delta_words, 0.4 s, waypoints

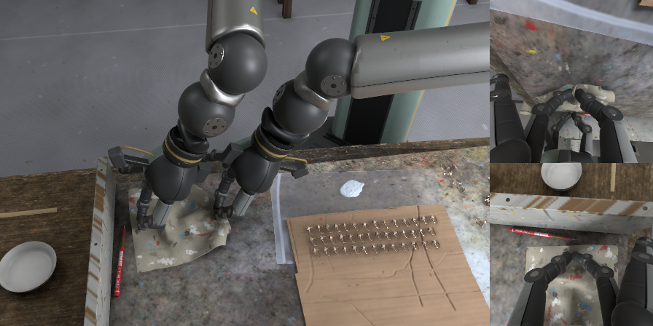R -162 656 456, -47 87 -15, -29 1 96, 0, tips 0 -8 146, 23 97 134, 0 7 148, -23 97 134. L -40 662 485, -50 86 -8, 15 -1 -99, 0, tips 0 14 146, 23 -95 135, 0 -3 148, -23 -95 135. Camera 716, 0 75 66, 100 0 0

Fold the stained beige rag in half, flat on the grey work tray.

R right 1 near 2 tipaway 0t500503499i500494505m500495497r500494505 L right 1 down 6 away 3 tipaway 1t500473485i500511506m500536474r500511506
